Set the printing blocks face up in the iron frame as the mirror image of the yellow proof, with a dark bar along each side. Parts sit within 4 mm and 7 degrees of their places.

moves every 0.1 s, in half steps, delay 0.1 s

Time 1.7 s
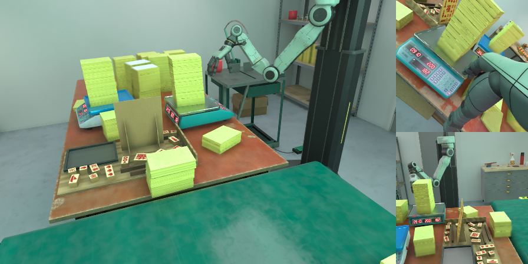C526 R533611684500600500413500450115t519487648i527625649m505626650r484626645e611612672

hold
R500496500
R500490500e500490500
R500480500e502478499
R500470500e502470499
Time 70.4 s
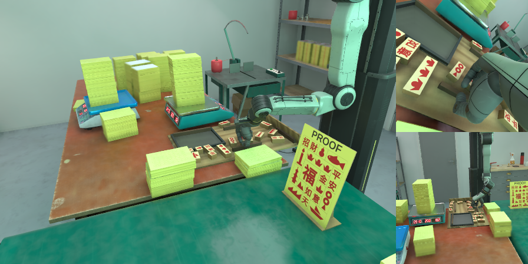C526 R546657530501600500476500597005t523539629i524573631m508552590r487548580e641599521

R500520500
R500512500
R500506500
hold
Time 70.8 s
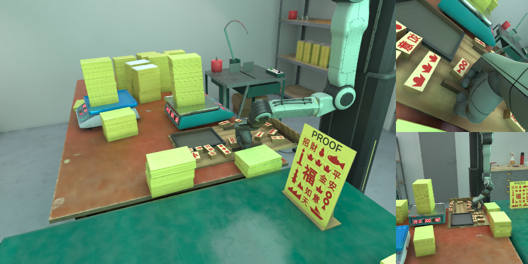C526 R546661530501600500475500597005t523539629i524573631m508552590r487548580e641599521

hold
Rt499501500i500498500
Rt500504500i501495500
Ri501494500
Rt500504500i501494500
Rt500500499i500498499
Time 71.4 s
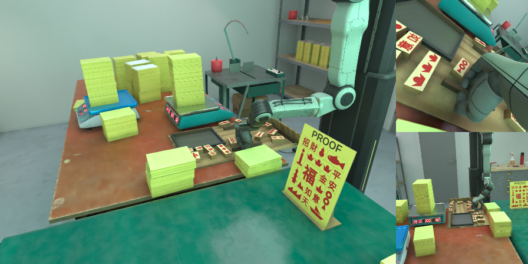C526 R546662530500600500475500597000t522541629i524570631m508552590r487548580e641599521

Rt500504497i500496497m500500498r500500498
Rt501507495i501493495m500499496r500500496
Rt501508496
Rt501509497i502492496m500500496r500500496
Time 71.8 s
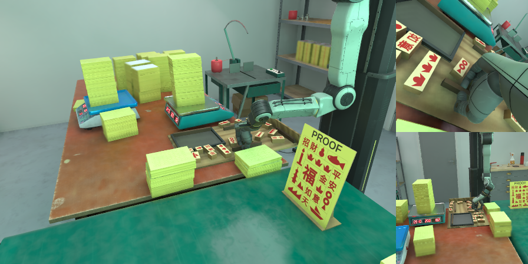C526 R546662530500600500475500597000t522542628i524568631m508552588r487548578e641599521

Rm500500496r500500497
Rt501508497m500500496r500500497
Ri501491495m500500496r500501497
hold
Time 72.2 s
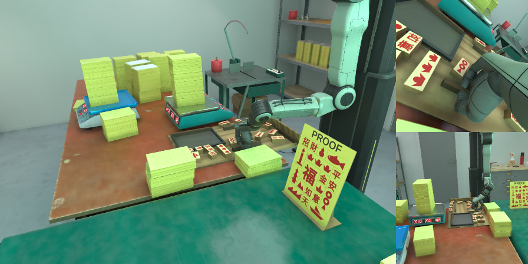C526 R546662530500600500475500597000t522543628i525568631m508551582r487548573e641599521

R500498500m500500496r500501497
R500492500
R500484500m500501498r500501497
R500472500
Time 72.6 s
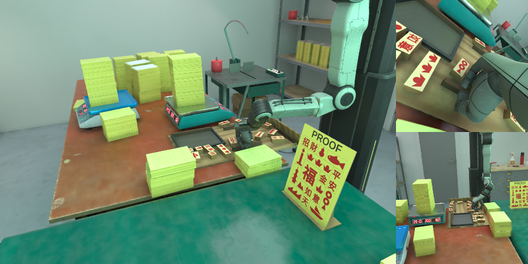C526 R546661530500600500475500597000t522543628i524568631m508552578r487550570e641599521

R496460500500498500500m500502499r500502498
R479456503501486502500
R456458507503472501500
R426474512503456501500
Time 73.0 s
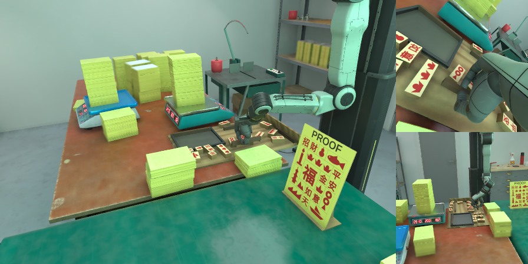C526 R544653530500600500471500596000t522543628i524568631m508554576r486552567e641599521

R403494515504444503500
R396504515504440503500
R399504513502438503500
R405504514501440506500
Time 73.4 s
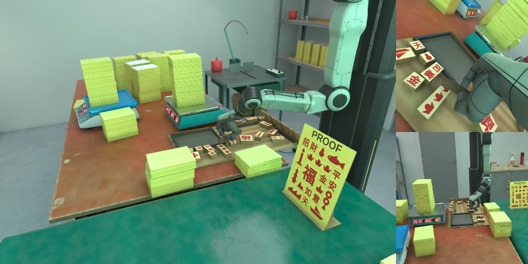C526 R525650533499600502436498577000t522543628i524568631m508554576r487552567e633599519

R408504515501444506500
R411504513501446506500
R416502513501448506500
R420502513501452506500
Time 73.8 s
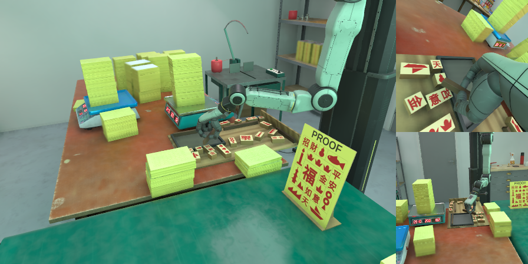C526 R504651536496600502409495542000t522543628i524568631m508554576r487552567e621598520

R420502513500452504500
R420504513498452505500
R424502513498454505500
R433502512498460505500
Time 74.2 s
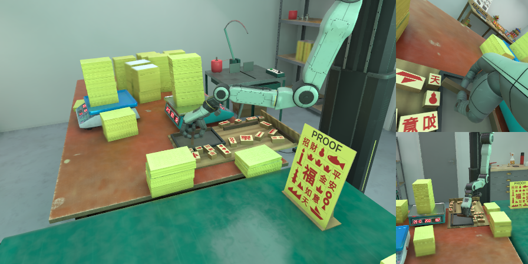C526 R486652539493600501400493506000t522543628i524568631m508554576r487552567e605595524

R446500510497468504500
R464500506499478503500
R480500502499488503500
R493500499
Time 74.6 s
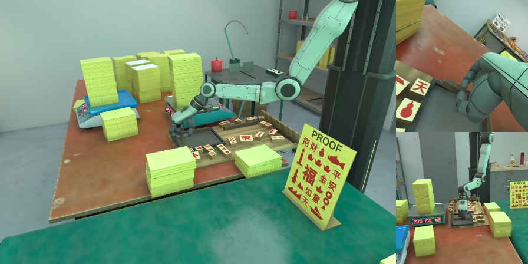C526 R474652541491600499402491481000t522543628i524568631m508554576r487552567e590590530

hold
R502500499500500500500
hold
R501506497499498498500
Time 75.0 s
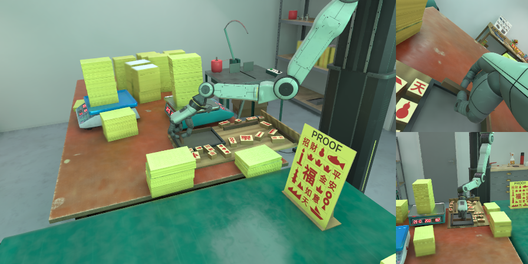C526 R473652541490599498403490479000t522543628i524568631m508554576r487552567e589589531

R503518498500492496500
R503526498500490496500
R500526500500494496500
R500522500
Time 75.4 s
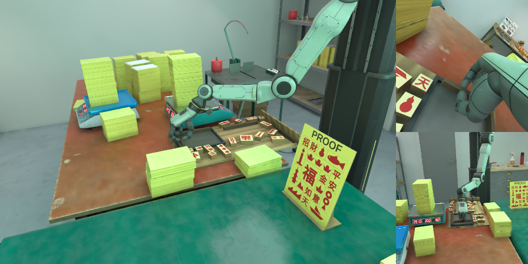C526 R473656541493600497404493474000t522543628i524568631m508554576r487552567e587588531

R502518499500500500500
R500512500
R495504503
R491500505
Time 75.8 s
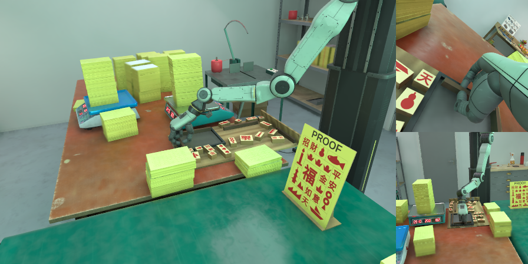C526 R473660541494600497404493474000t522543628i524568631m508554576r487552567e586587532

R489500504
R492500502
hold
Rt501504498i501495497
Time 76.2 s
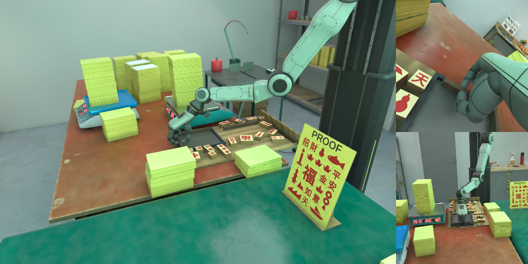C526 R471660541494600497404493474000t522542628i524568631m508554576r487552567e583586533

Rt500501500i500499500
Rt500499500i500501500
hold
Rt500499500i500501500
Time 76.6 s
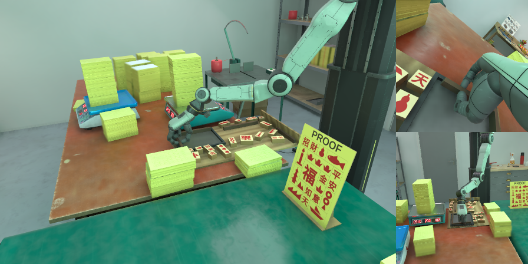C526 R471660541494600497404493474001t522541629i524569631m508554576r487552567e583586533

Rt500499500i500501500
Rt500496500i499504500
Rt500495499i499505499
Rt500498500
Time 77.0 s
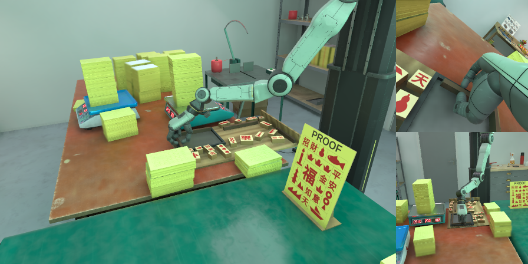C526 R471660541494600497404493474006t522538628i524572631m508554576r487552567e583586533

Ri500502500m500499505r500498505
R500498500m500500507r500498506
R500496500t500501500m500500507r500499506
R500486500m500500507r500499507
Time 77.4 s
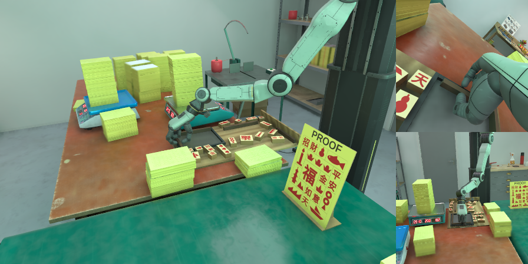C526 R471660542494600497404493474008t522537629i524575631m508553582r487550572e583586533

R500470500m500499506r500499506
R502468499
Rr500499502
Rm500500501
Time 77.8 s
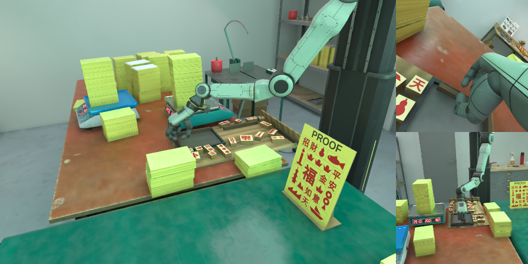C526 R471654541494600497404493474007t522538628i524575631m508552589r487549579e585587532

hold
hold
R523498464507504501500t500496500i499503500
R546496426516506500500t500493501i499506500
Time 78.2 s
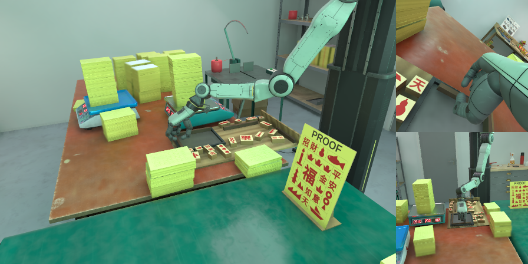C526 R472654541494600498404493474007t522538628i524575631m508552589r487548579e585587532

R563496400521508497500
R568494393521510497500t500497500
R559498409520508498500
R544498432515504498500
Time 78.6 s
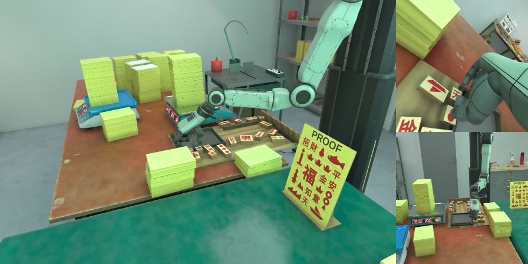C526 R486653520495599514402498480016t522532629i523581631m508552589r487548579e601594521

R529500454510502497500
R518500471506502499500
R508500486
hold
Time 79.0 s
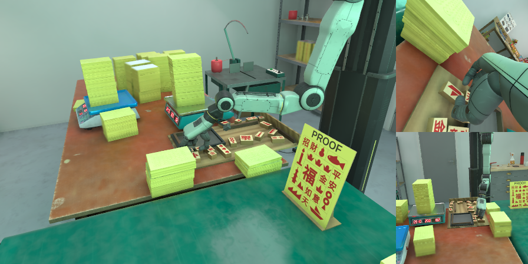C526 R491653511496598521402500482016t522532629i523581631m508552589r487548579e608596517

hold
hold
R500514500499500498500
R502528499499498498500
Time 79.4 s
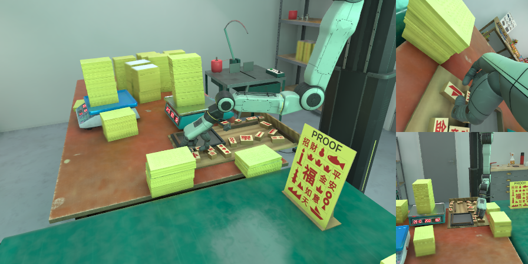C526 R491653511496598521402500482016t522532629i523581631m508552589r487548579e608596517

R500530500
R500524500
R500516500
R500510500
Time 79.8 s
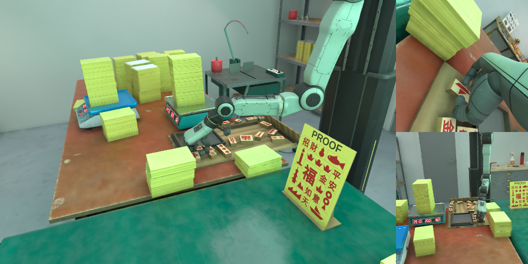C526 R492660511497598520402501481016t522532629i523581631m508552589r487548579e608596517

R500506500
hold
hold
Rt500502500i500498500
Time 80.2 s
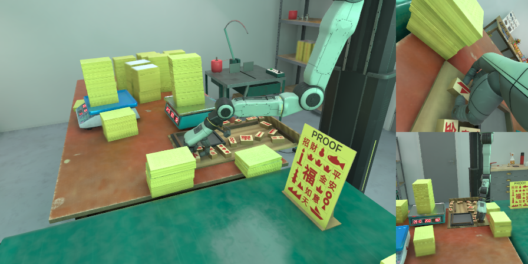C526 R492661511497598520402501481016t522532629i523581631m508552589r487548579e608596517

Rt500505500i501495500
Ri501495500
Rt500501499i500498499
Rt501504498i501495497m500500498r500501498
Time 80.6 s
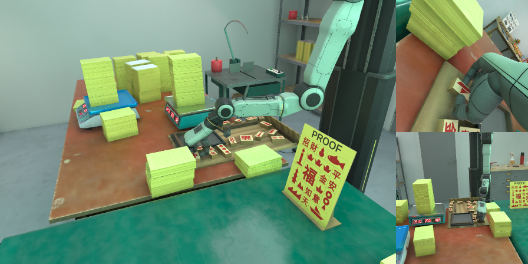C526 R492660511497598520402500481013t522534629i523579631m508552589r487548579e608596517

Rt501508496i501492495m500499496r500500496
Rt501510496i502491496
Rt501510497i502490497m500500496r500500497
Ri502490496m500500496r500500497
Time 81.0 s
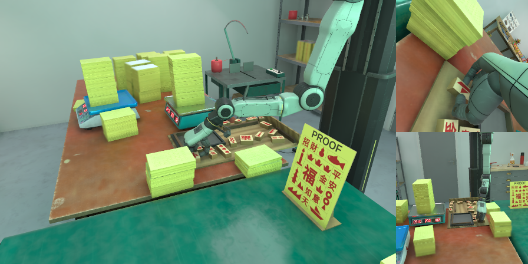C526 R492661511497598520402500481011t522534628i524578630m508551586r487548576e608596517

Rm500500496r500500497
Rm500500496r500501497
R500498500m500500496r500501497
R500492500
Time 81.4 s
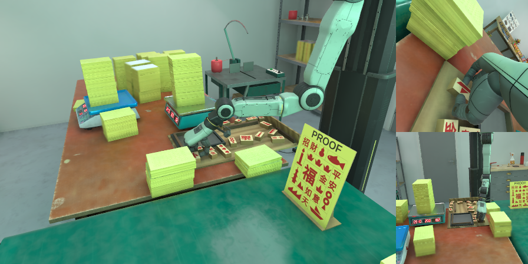C526 R492661511497598520402500481011t523534628i524578631m508552580r487549572e608596517

R500484500m500501497r500501497
R500472500
R499460503
R491456521499498503500m500501499r500502499
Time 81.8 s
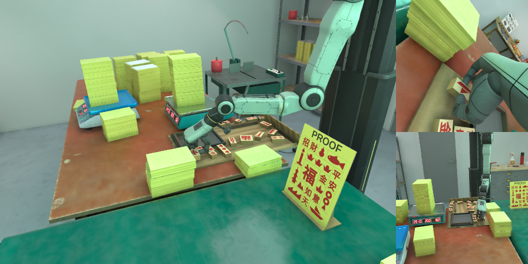C526 R492656511496598520402500481012t523534628i524578631m508553577r487550569e608596517

R484458546498496505500
R473476575496494509500
R463496598496492514500
R459506608497492515500
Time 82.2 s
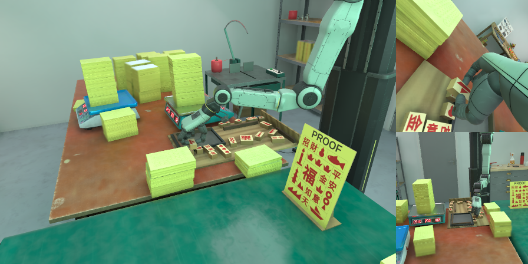C526 R487649524490598518403494477012t523534628i524578631m508554576r487552568e607596519

R461506607497492515500
R463504606497492515500
R464506600496492514500
R472504580497494511500
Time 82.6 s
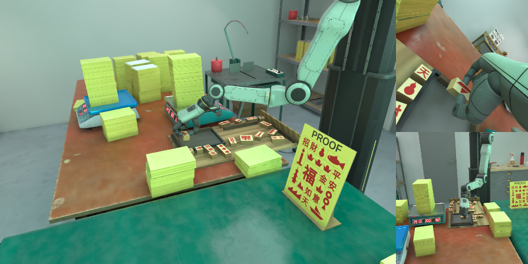C526 R477650547478597514406483471012t523534628i524578631m508554576r487552568e601594527

R479502557498496508500
R487502535499496507500
R493500520
hold
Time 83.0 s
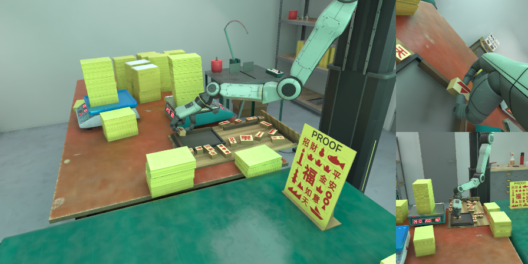C526 R473651559472595512408477468012t523534628i524578631m508554576r487552568e595591534

R499500503
hold
hold
R499512498499500498500
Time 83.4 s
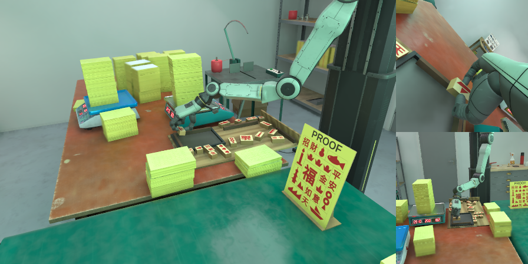C526 R473651560472595512408477468012t523534628i524578631m508554576r487552568e594591535

R499524498501498497500
R500528500501498497500
R500522500
R500516500
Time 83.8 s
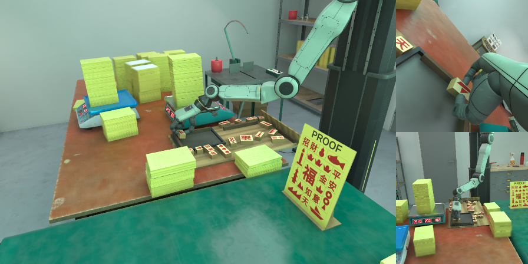C526 R473656560473596511408478468012t523534628i524578631m508554576r487552568e592590535

R500510500
R495506503
R491504505
hold
